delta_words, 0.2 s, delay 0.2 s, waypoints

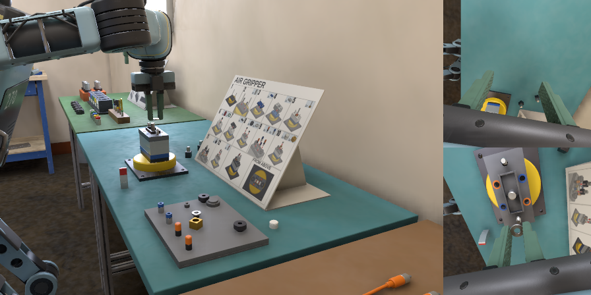R -188 210 1058, 0 100 1, 90 -1 43, 18. L -304 77 1415, 0 100 0, 90 0 43, 68. Base. Camera 381, 0 28 96, 100 1 0

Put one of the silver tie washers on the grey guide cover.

R right 1 down 6 close 18 L right 0 tipaway 0 B500500500
